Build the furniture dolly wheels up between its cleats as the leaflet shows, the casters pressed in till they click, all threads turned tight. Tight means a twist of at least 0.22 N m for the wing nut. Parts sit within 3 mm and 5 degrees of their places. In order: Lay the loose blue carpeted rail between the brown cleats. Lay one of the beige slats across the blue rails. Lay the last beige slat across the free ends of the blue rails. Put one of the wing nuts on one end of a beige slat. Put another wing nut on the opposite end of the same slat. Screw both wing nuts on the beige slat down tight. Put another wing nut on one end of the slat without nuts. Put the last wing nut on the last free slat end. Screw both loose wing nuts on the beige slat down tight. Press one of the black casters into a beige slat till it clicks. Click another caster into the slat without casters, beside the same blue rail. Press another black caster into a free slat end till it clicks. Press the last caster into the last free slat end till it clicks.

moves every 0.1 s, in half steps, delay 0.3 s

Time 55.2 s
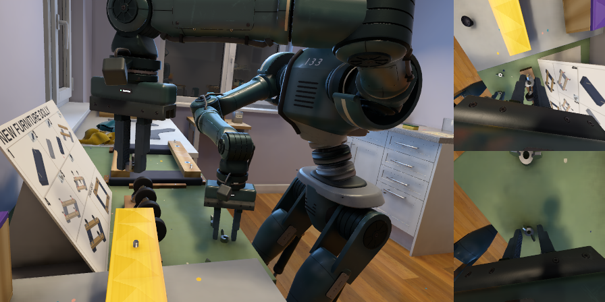C513 R508596409500600500400500495031e487532481 L467542359500600501402500521017e541484347

hold
hold
hold
hold
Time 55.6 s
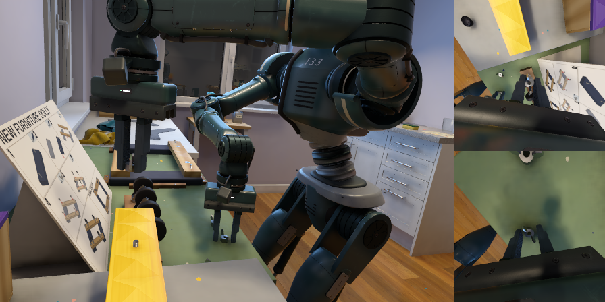C513 R508597409500600500400500495025e487532481 L467542359500600501402500521017e541484347

R500500500500500500495
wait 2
R500484500 L500488500
R500466500 L500476500
R500454500 L500474500
R500450500 L500480500
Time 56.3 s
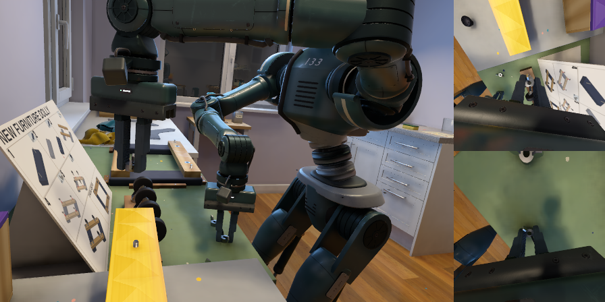C513 R508596409500600500400500495017e487532481 L467542359500600500402500521017e541484347

R500460500
R500474500
R500486500 L500500500
hold
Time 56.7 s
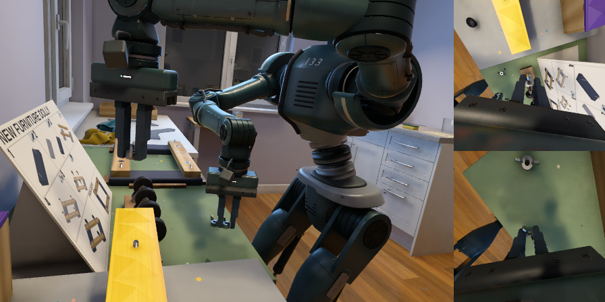C513 R508586409500600500400500495017e485528481 L467537359500600501402500521017e542482348

hold
hold
B501498500
B506493500
B512486500
